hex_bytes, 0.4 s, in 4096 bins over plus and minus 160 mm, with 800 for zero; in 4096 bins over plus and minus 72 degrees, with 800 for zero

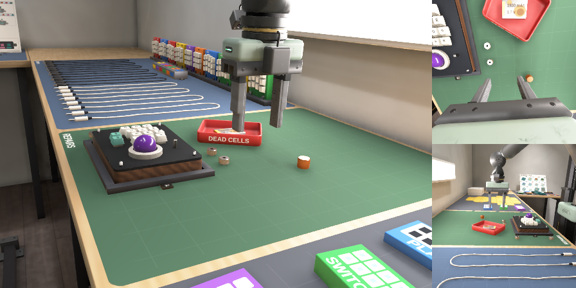R 69 157 553, 0 100 0, 89 1 46, 58. Base. Camera 235, 1 34 94, 100 -3 0

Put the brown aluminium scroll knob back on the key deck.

6DBB4E8B680080080079E800800800
